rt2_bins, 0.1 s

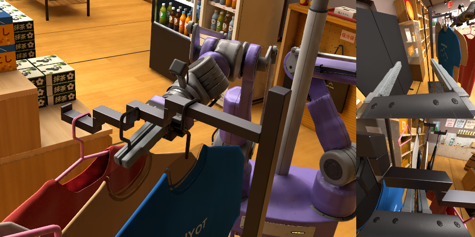R 666 -369 1400, 86 -43 -28, -45 -89 0, 5. L 339 190 1345, 91 -42 -7, -42 -90 -8, 80. Camera 1274 -231 1797, -88 -9 -46, -14 99 8

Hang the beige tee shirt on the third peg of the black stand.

0 128 128 130 128 128 128 255 128 128 128 128 128 128 0
